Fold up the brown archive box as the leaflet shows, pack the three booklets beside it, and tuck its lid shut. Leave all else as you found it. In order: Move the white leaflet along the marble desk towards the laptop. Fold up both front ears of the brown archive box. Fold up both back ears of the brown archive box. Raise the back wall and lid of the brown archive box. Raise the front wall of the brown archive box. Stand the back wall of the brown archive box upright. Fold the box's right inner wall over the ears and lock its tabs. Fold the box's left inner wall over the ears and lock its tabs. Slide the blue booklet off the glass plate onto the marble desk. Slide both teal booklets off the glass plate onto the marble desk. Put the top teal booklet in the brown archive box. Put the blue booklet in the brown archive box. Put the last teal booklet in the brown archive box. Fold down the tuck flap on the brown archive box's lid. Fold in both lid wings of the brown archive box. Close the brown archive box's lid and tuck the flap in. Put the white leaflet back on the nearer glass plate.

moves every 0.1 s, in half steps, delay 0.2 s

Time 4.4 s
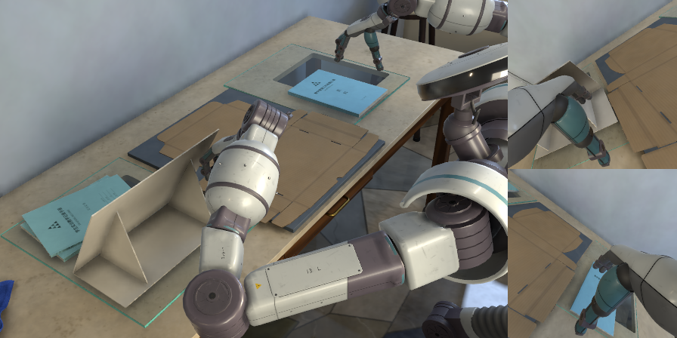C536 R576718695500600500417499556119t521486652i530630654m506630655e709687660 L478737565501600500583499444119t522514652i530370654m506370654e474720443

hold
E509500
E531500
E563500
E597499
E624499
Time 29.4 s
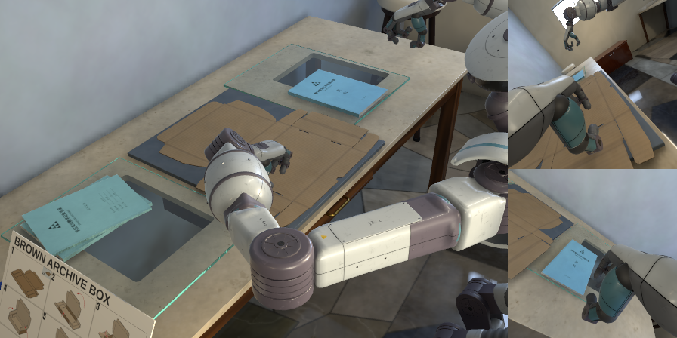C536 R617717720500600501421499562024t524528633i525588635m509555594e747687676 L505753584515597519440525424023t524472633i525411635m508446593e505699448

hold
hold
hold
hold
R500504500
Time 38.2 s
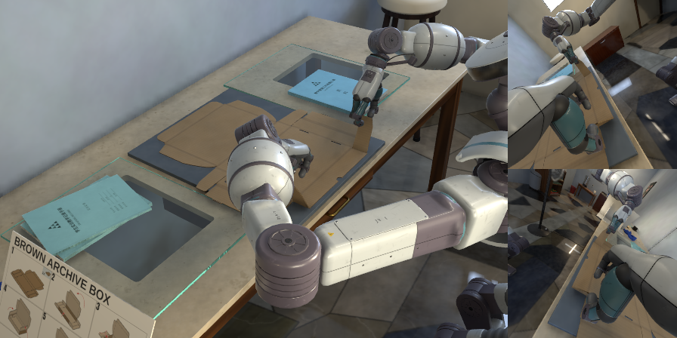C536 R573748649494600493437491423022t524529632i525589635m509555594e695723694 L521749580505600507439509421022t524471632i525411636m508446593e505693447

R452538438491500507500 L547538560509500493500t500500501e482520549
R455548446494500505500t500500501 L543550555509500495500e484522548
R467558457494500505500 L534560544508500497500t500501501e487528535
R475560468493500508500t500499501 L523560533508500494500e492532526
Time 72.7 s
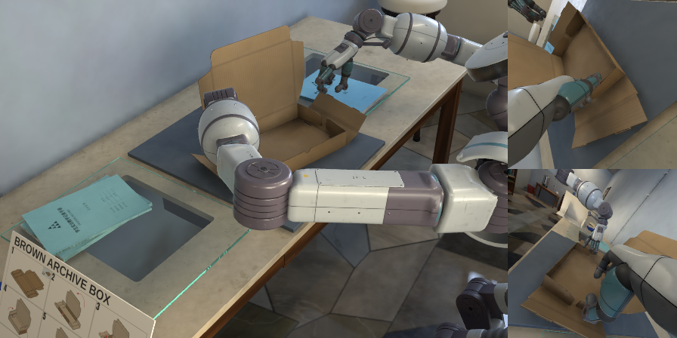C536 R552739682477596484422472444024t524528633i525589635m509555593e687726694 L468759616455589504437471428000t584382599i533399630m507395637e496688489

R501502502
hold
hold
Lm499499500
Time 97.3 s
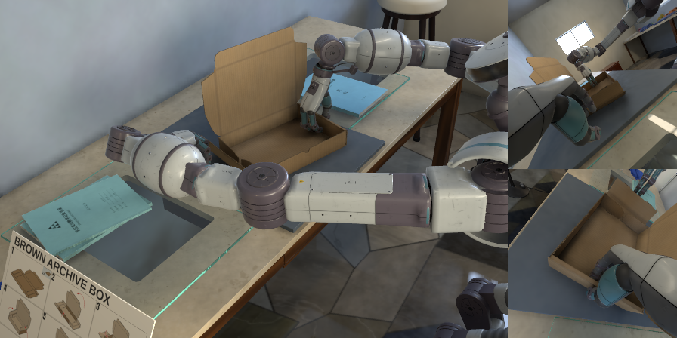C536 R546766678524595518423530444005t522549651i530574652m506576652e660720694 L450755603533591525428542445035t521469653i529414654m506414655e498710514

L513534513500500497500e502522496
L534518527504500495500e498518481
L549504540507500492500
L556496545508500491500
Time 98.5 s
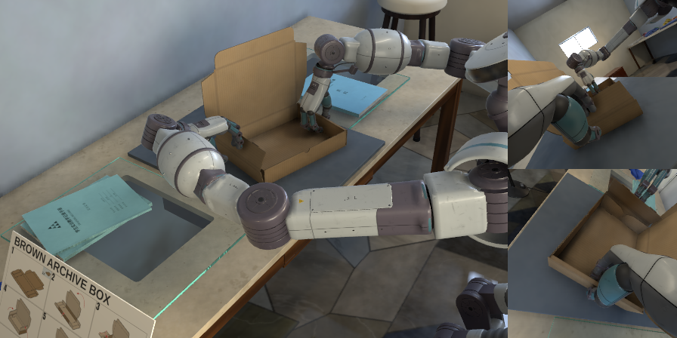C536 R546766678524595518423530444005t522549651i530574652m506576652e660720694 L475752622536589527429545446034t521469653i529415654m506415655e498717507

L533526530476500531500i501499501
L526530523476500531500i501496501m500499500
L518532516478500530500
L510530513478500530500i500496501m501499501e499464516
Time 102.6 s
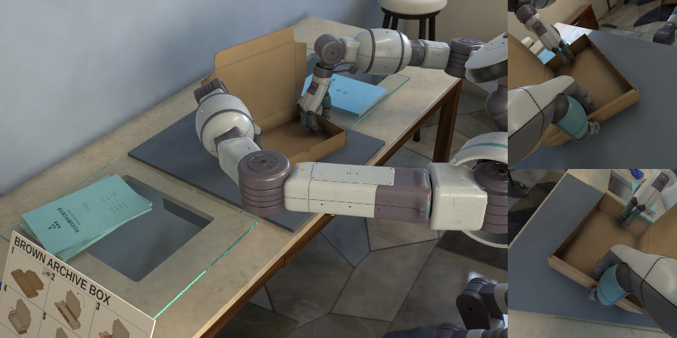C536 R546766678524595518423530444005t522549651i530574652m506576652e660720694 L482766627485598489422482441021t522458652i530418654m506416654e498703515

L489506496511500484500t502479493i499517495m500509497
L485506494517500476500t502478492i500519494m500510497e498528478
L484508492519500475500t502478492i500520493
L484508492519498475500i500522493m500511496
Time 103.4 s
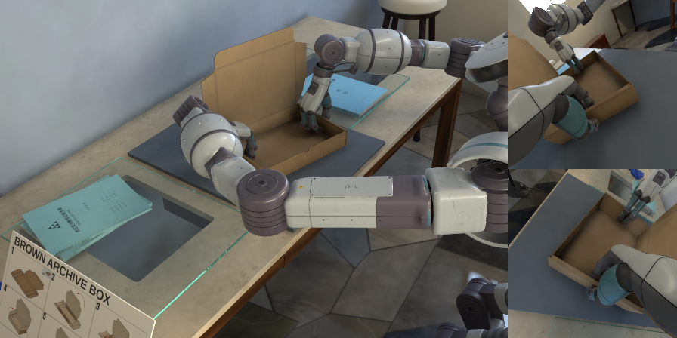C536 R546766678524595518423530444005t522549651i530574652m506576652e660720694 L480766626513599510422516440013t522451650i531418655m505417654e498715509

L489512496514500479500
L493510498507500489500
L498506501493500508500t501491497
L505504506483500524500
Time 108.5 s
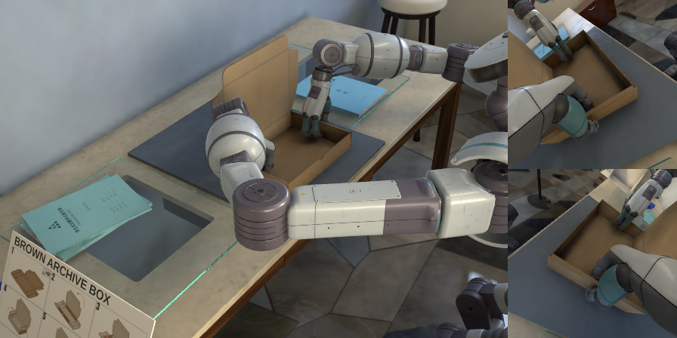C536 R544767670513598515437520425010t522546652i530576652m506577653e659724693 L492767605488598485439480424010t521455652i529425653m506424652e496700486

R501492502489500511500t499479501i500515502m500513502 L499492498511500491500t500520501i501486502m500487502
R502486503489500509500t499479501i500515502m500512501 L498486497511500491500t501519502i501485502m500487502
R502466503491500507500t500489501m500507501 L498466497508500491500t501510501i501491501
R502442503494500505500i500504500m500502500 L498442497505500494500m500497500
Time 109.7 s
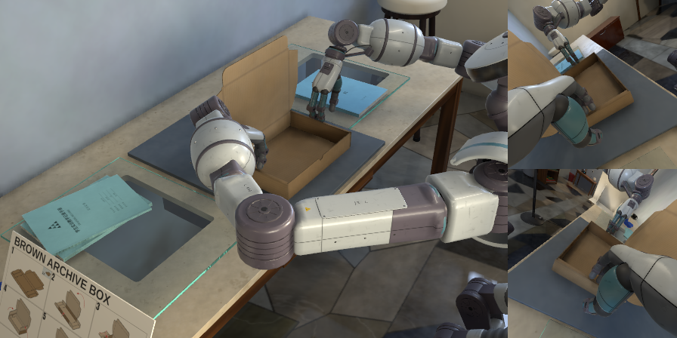C536 R549753676499600500435499424048t522524653i530593654m506592654e671723694 L488754599500600501437501422047t522476653i530408655m506409653e497701473

R500526503
Lm500498502
Rm500502502 Li501499500m500497502
R500520503 L494520499t500502500i501497500m500495502
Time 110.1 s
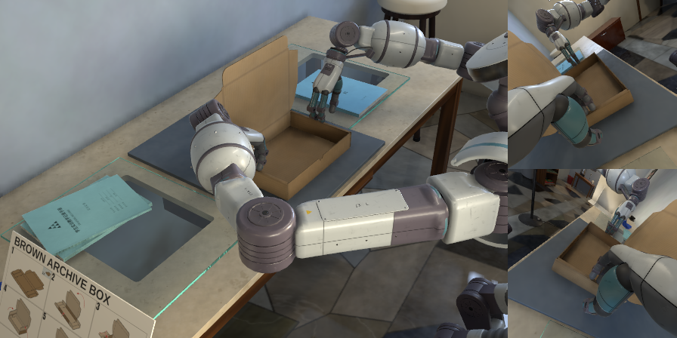C536 R550754676498600498435497424048t522524653i530592654m506591653e672724694 L488754599501600502437502422047t522476653i529408654m506409653e497701473

R503496508504502495500e502486503 L492496496494496502500t500506500i501492500m500490502
R508470517504510495500i500499501m500502503e508472507 L486468488494490502500t500509500i501488500m500485502
R521456537502528496500m500500501e536468507 L470454475496472501500t500511500i500488500m500484501
R536456553502546499500m500499499 L454454457498454501500t500512500i500490500m500490500
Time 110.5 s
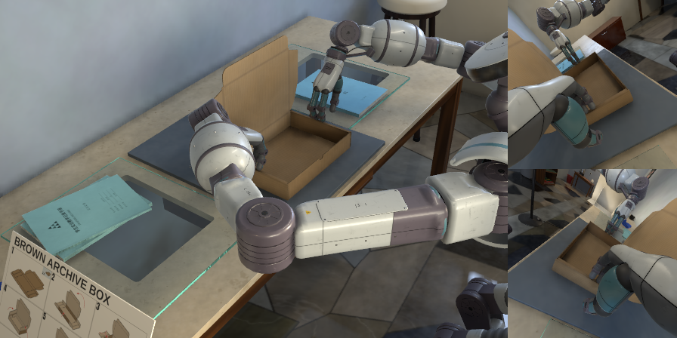C536 R550751678499600499432499426049t522524653i530593655m506594655e673722695 L486752597501600500440501420060t522481653i530401654m506400655e498700471

R545464564502558499500 L445464446500444500500t500512500i499491500m500493499
R546472566502560499500i500500499 L437470445500440500500t500509500i500493500m500496499e522478424
R545480564500558500500 L425478447500444500500e521476438
R545486558500554500500 L415482449501450502500e518488451
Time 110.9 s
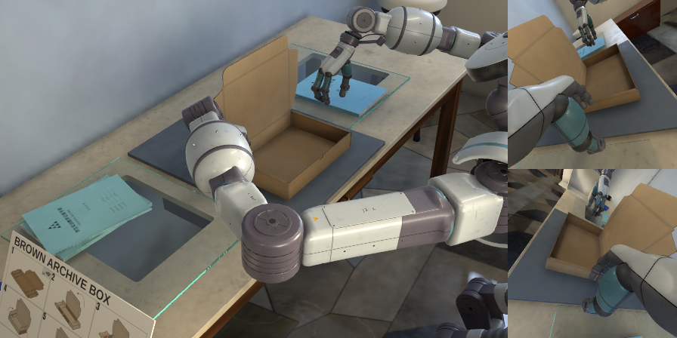C536 R559743690500600500409500458048t522524653i530592655m506593655e688716696 L474744587501600499476500403086t521495653i530388654m506388654e501695457

R549488550501550502500 L404488451501456502500e513490467
R552494541501546502500 L394494451498460501500
R552496538502546499500 L388494453498464501500
R552500538502544499500 L386498454501466502500
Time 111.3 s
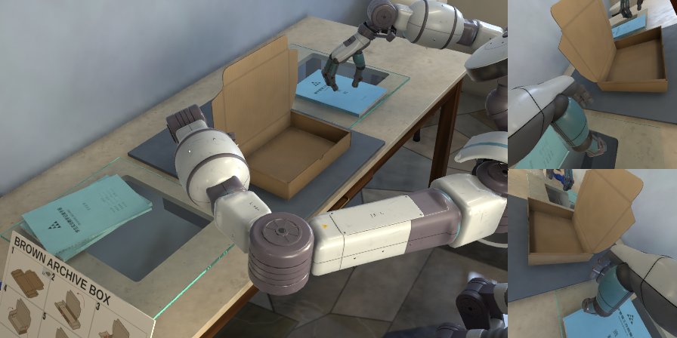C536 R570740702499600500400499496048t522524653i530592654m506593654e704711694 L454740576501600500510500401089t521497653i530387654m506387654e504692450

R549498538500544500500 L384498456501466502500e496494508
R551498536500544500500 L384496456498466501500e494490518
R552498538500544500500 L384494456498466504500e493490521
R553496539502544499500 L384496456500464503500
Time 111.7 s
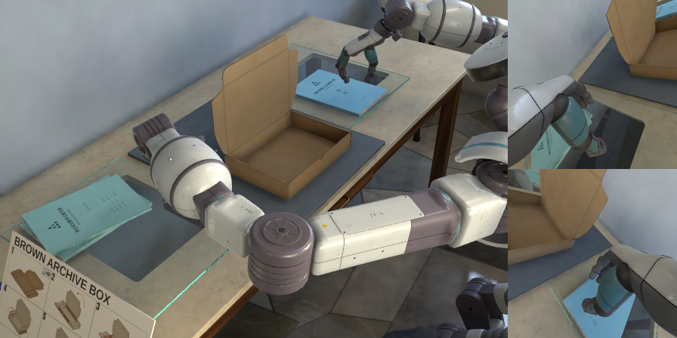C536 R581739710500600499404500530048t522524653i530592654m506593654e717708691 L428740566502600500536499407089t521497653i530387654m506387654e503692452

R552498538502544499500 L384498456500464503500
R547498534500540500500 L392500459498468501500
R529498521500524500500 L432500474498480501500
R511500507
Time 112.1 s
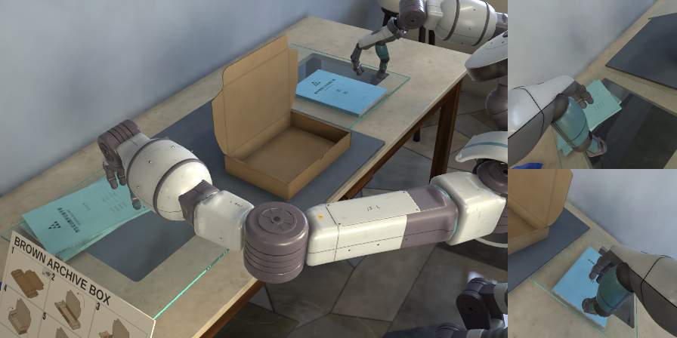C536 R593739718499600500419500559048t522524653i530592654m506593654e726706688 L404739556502600500559499419089t521497653i530387654m506387654e501691459

R501502502502502499500 L500500500498500504500
hold
R499500498
hold
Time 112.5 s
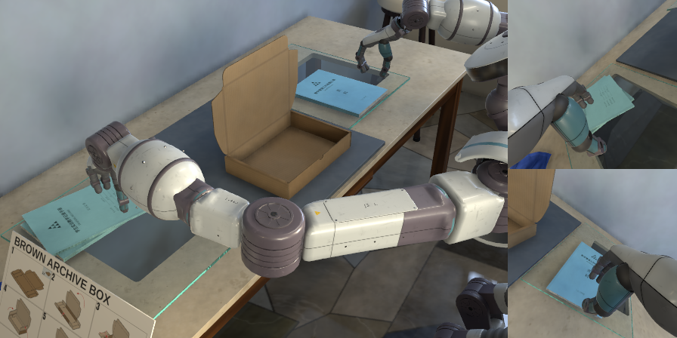C536 R594739719500600500422500562048t522524653i530592654m506593654e726705688 L401738554500600500561499421089t521497653i530387654m506387654e501691460

hold
hold
R500500497 L502498499
hold
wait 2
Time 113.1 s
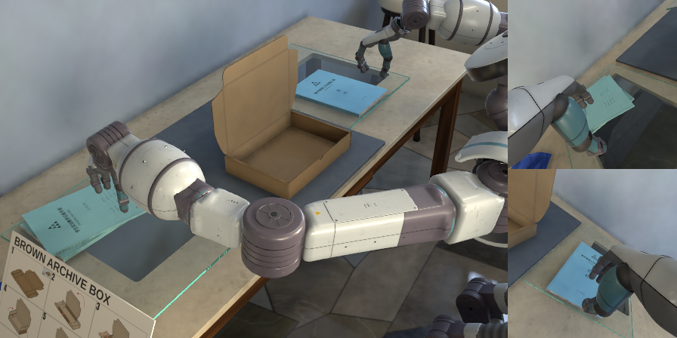C536 R594739718500600500421500562048t522524653i530592654m506593654e726705688 L401738555500600499561499421089t521497653i530387654m506387654e501691459

B504500500
B516500500
B532499499
B545499499
L492514509 B552499499
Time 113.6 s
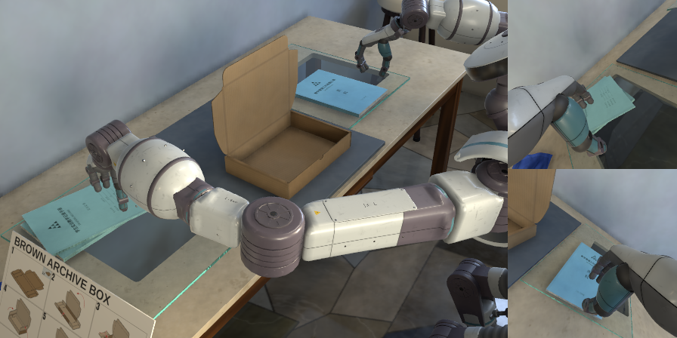C536 R592737720499600501421499562048t522524653i530592654m506593654e721705692 L399737556500600500561500421089t521497653i530387654m506387654e496691464

B552499499
B544499500
B530499500
B514499500
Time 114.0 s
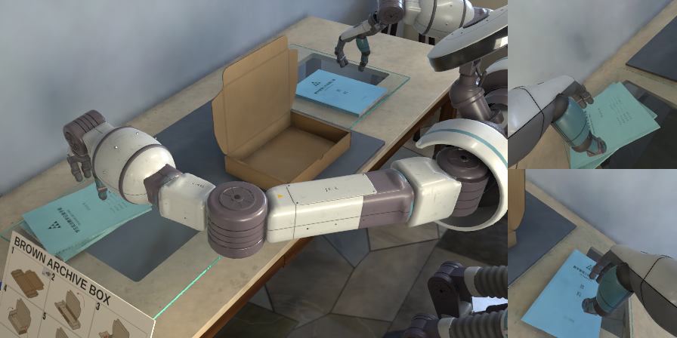C536 R574739736500600500422500562048t522524653i530592654m506593654e705705705 L380739573500600499561499421089t521497653i530387654m506387654e479691478

R506494495
hold
L503496498
hold
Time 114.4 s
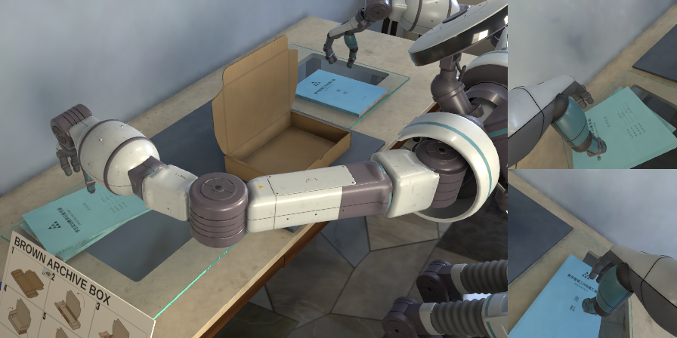C536 R569739739500600500422500562048t522524653i530592654m506593654e702705708 L376739576501600499561499421089t521497653i530387654m506387654e476691481

hold
hold
hold
hold
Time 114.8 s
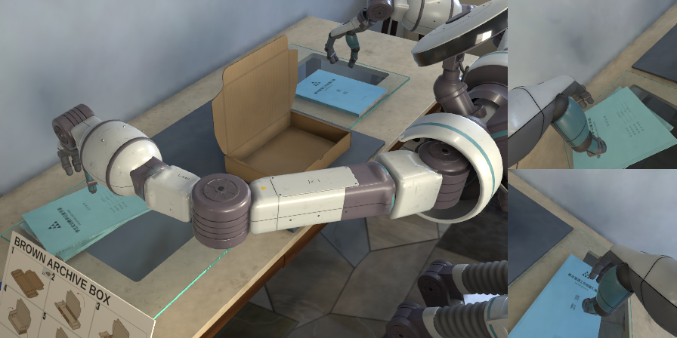C536 R570739739500600500422500562048t522524653i530592654m506593654e702705708 L377739576500600499561499421089t521497653i530387654m506387654e476691480

hold
R467524526499500498500 L475524510
R437548549496500495500 L451548518499500498500
R420562560495500494500 L439566525
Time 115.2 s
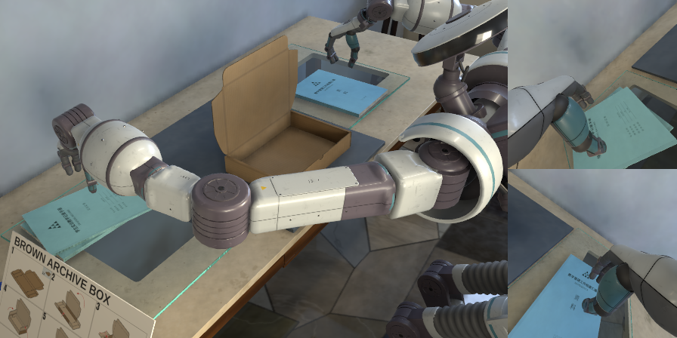C536 R570739739500600500422500562048t522524653i530592654m506593654e699707709 L376739576500600500561500421089t521497653i530387654m506387654e475692482

R420560563496500495500 L439564525
R424554559498500497500e412528518 L441556518498500501500
R431552554499502496500e414522514 L447550516498500501500
R442550546500502497500 L457550516
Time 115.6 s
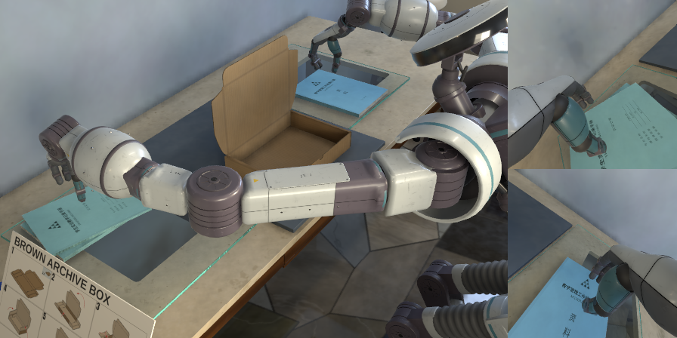C536 R553752752504600496422506562048t522524653i530592654m506593654e679714714 L364752580502600499561498421089t521497653i530387654m506387654e472698501

R455552533500500497500 L465552514
R476548518 L480546510
R492538506501500502500 L494538505
R501520502 L500522500
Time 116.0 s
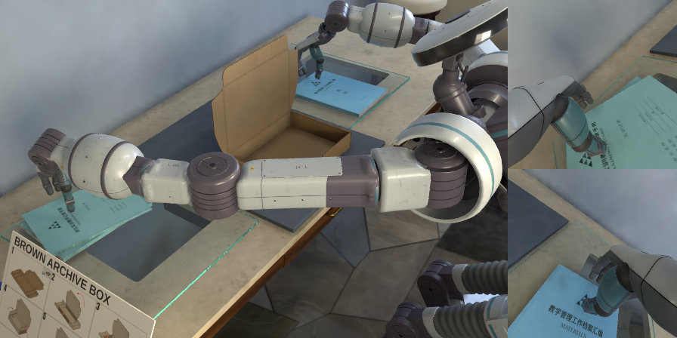C536 R542763761507600494422509562048t522524653i530592654m506593654e667719715 L355763583502600499561498420089t521497653i530387654m506387654e471704520

R500506500
L497506500
Lt500501500
L497506500500500500500
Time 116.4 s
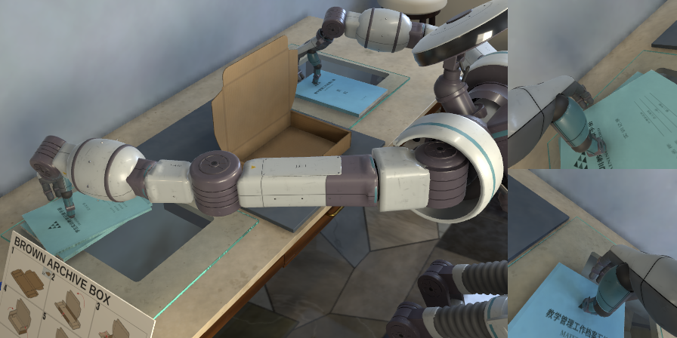C536 R542766761506600495422508562048t522524653i530592654m506593654e667720715 L355766584501600498561498421089t521497653i530387654m506387654e471705521

hold
hold
R514504489t499500500 L505504491
R530504477 L514502479501498502500e497494418
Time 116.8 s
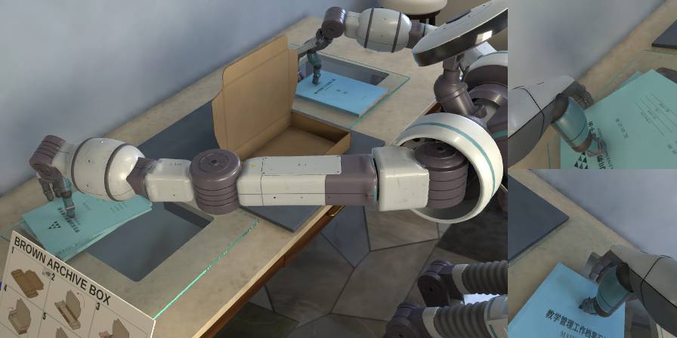C536 R542766761506600494422509562048t522523653i530592654m506593654e667720715 L355766584502600498561497421090t522497653i530387654m506387654e471705522

R550504461 L524502466501496502500
R568504447m500498500e583484489 L532502460503494500500
R578506441t500500501i500499500m500498499e586478486 L534502459503492500500t500502500
R578506441t501504500i500498500e588476482 L532502463502492499500t500502501i499501501
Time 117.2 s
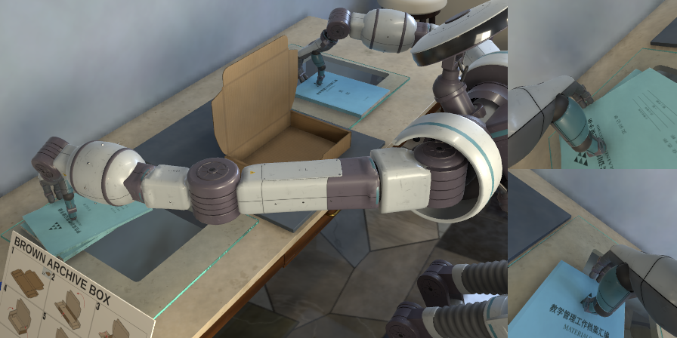C536 R549766755506600495422508562050t521524653i530594654m506595655e679718714 L358766579501600497562497422090t521497653i530386654m506386654e471703504

R576506441t501506499i500497499m500498499 L523500474
R576506441i500496500 L511494489500498500500t500499500i499502500m500501501
R576506441 L497486512498494497500i500503500
R576506441i500496500 L482478535495490494500
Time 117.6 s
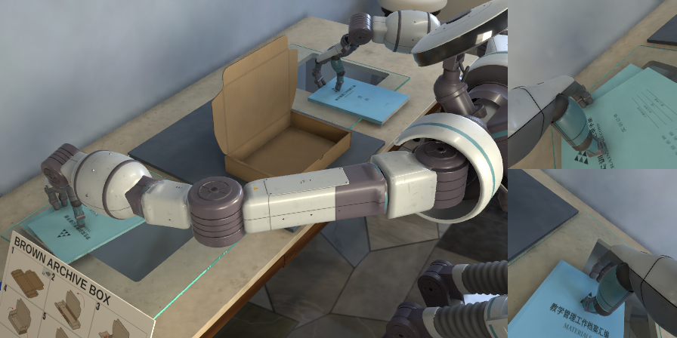C536 R565766743506600496422507562047t521527653i530595654m506595654e697713709 L364766572501600498566498425093t521499654i529385655m506386654e473702491

R569506449 L470486556492488493500i501500500
R560506456 L468502563491484492500i500499500
R541506468t500499500i500498499m500499500 L479520547493488495500
R524504479t500498501i500499500 L490530520496494498500
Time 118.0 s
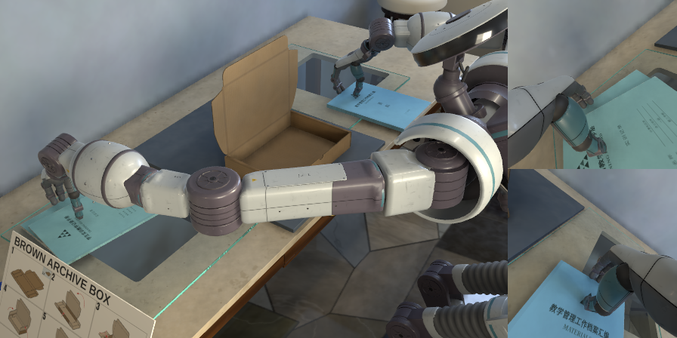C536 R580766731506600496422507562044t522529652i530593655m506594654e712706703 L360763580506600495571492430090t521497653i530388655m506387655e471701511

R511496489 L507524492
R502488496 L525508480e501490430
R498478501t500496500 L548500465498496501500e507480385
R497470502m500499501 L570504453500494500500m500504499e510478367
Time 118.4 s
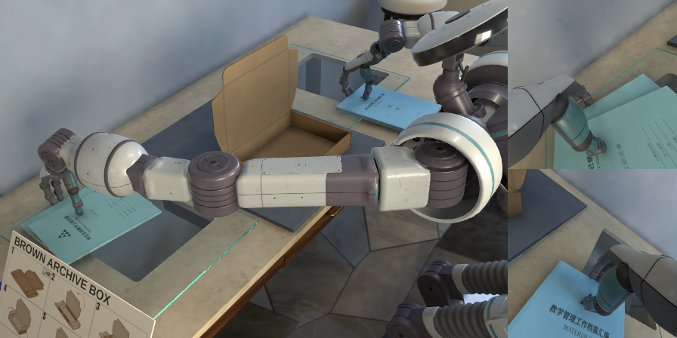C536 R584765728506600495422508562045t522527653i530593654m506593654e715705702 L359767583508599493574489434092t521497653i530385655m506385655e471702511

R498456501 L579508446500494497500i501504500m500507500
R494450502 L579508446500494497500i501503500m500509500
R466466519502500503500 L580508450499494496500m500508500
R432486540505498506500 L580508450499492496500m500508500
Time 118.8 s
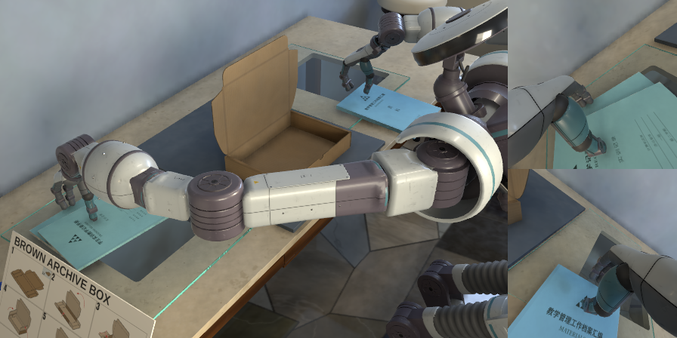C536 R583757728506600495422508562048t521524653i530592655m506592655e714704702 L373767574507600494577491437092t521497653i530387654m506382654e475698483

R411504555506498508500e423530535 L579508451499492496500m500508500e533492413
R408510554508498507500 L579506451498494494500e534494420
R440506534507498505500 L579506448498494494500m501508500e536500423
L579508448499494496500e537502428
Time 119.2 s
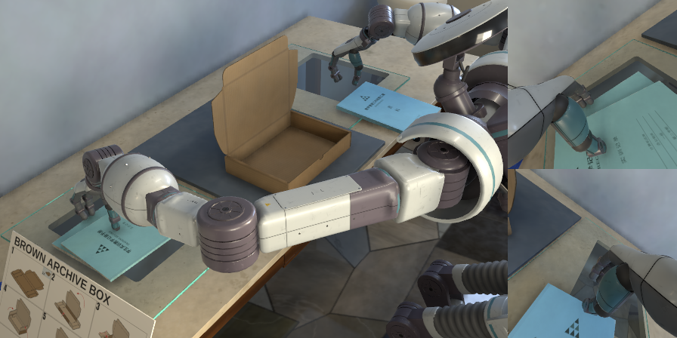C536 R568755737502600498421503561048t521524653i530592655m506592655e699710709 L390767564506600494580491441090t521497653i530388655m505385654e482696463

R501498502 L571508452i500499500m501508500e536500436
L557508463498498494500
L532508480i500498500
hold
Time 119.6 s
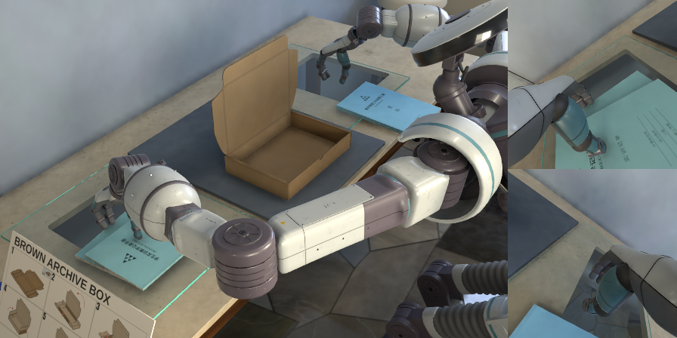C536 R564755740500600500421500561048t521524653i530592655m506592655e697711709 L405767554507600495582492444089t521497653i530389655m506387654e490697448

hold
Li500497500
L502506499498498497500m500507500
L496498511496494495500
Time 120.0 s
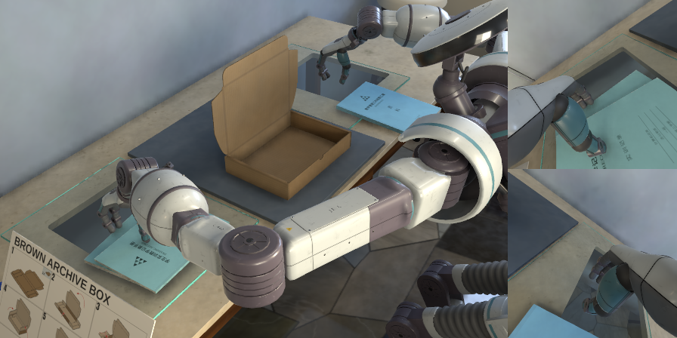C536 R564755740500600500421500561048t521524653i530592655m506592655e697711709 L408767553507600495582491444089t521497653i530389655m506387654e491697447

L491490525495490494500i499497500
L490498533498488494500m500505499
L493510531498490497500i499500500m500499500
L503514513499494498500i500501500m500494500
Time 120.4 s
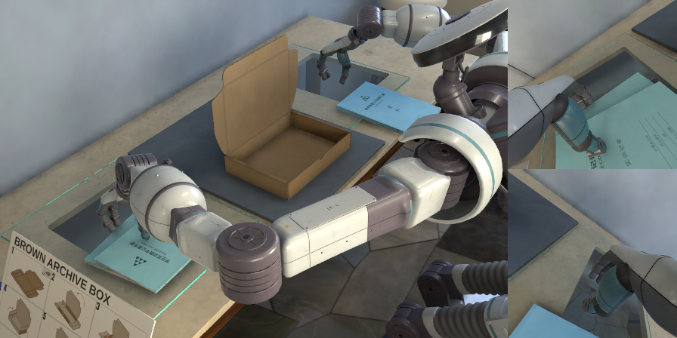C536 R563755740500600500421500561048t521524653i530592655m506592655e697711709 L407766556510599494585488449088t521497653i530385655m506393654e488696452

L515510496
L532504483500498500500i501501500m500496500
L547504476
L563506466
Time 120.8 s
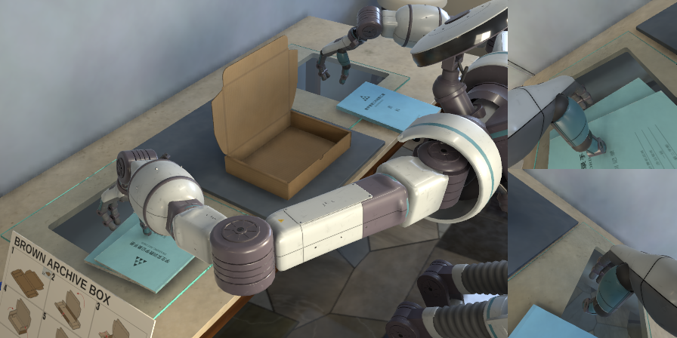C536 R563755740500600500421500561048t521524653i530592655m506592655e697711709 L408768558512599494587487452090t521497653i529386655m506387654e488697452

L576506458i500505500
L584504455499498498500i500505500m500505500e544504440
L582506456i500505500e546500441
L581506457m500505500
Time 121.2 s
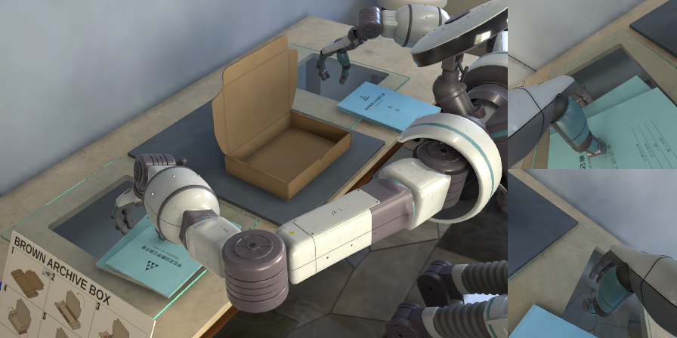C536 R564755740500600500421500561048t521524653i530592655m506592655e697711709 L422768551511599494587487453094t521499653i530384654m506384654e496698440

L581506457i500504501
L581506457500498497500t501498501m500504501
L581506457
L581506457499498498500t501496500
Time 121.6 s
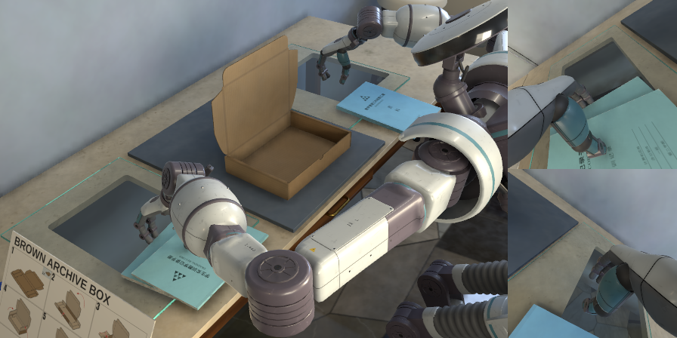C536 R564756740500600500421500561048t521524653i530592655m506592655e697711709 L437768543511599494588487454092t521499653i530387654m506386654e505699431

L581506457
L574506462
L564506468t500496500e553510464
L543504477t500499500e539510475
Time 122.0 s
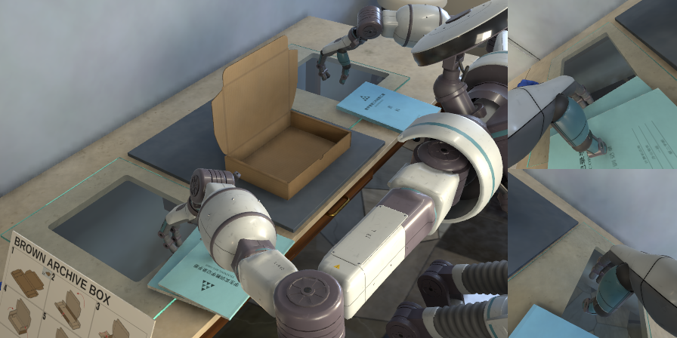C536 R564755740500600500421500561048t521524653i530592655m506592655e697711709 L456768533512599494588487455090t522498653i530388655m506387655e520701417

L527502486t500501500m500502499e523508487
L511494494
L501486502i499502500
L497478505
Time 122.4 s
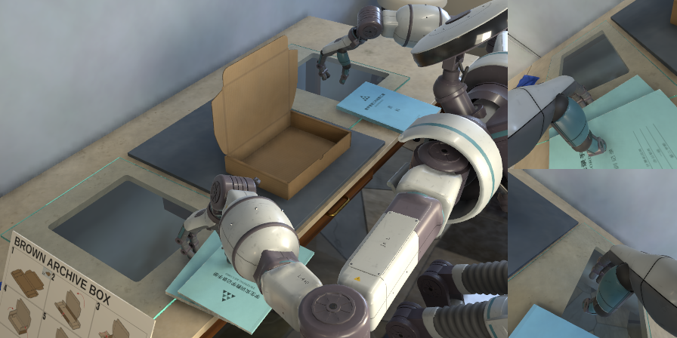C536 R564755740500600500421500561048t521524653i530592655m506592655e697711709 L464768529511599494588487455088t522496653i530387655m506387655e525702414

L497472505t500497500i500499500
L497464502t500494500m500499500
L494458502501500502500t500491500
L480458516502500503500t499489500
